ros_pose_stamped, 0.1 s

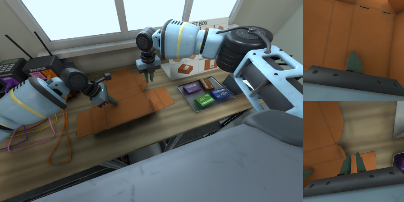R 604 -147 68, 0 -3 -100, 6 -100 3, 16. L 542 63 18, 2 -43 -90, -100 -3 0, 0. Base. Head -18 53. Camera 184 -24 448, 57 -19 -80, -31 -95 0
right_pose: {position: {x: 0.6045, y: -0.1472, z: 0.0675}, orientation: {x: 0.999, y: 0.030, z: 0.000, w: 0.014}}
right_gripper: {position: 0.0158}
left_pose: {position: {x: 0.5425, y: 0.0627, z: 0.0178}, orientation: {x: 0.700, y: -0.679, z: 0.161, w: 0.153}}
left_gripper: {position: 0.0000}
base: {forward: 0.0000, left: 0.0000, turn_left: 0.000}
head: {pan: -0.315, tilt: 0.925}

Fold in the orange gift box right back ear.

right_pose: {position: {x: 0.6031, y: -0.1194, z: 0.0705}, orientation: {x: 0.999, y: 0.033, z: -0.002, w: 0.011}}
right_gripper: {position: 0.0159}
left_pose: {position: {x: 0.5413, y: 0.0616, z: 0.0089}, orientation: {x: 0.700, y: -0.679, z: 0.157, w: 0.156}}
left_gripper: {position: 0.0005}
head: {pan: -0.313, tilt: 0.925}
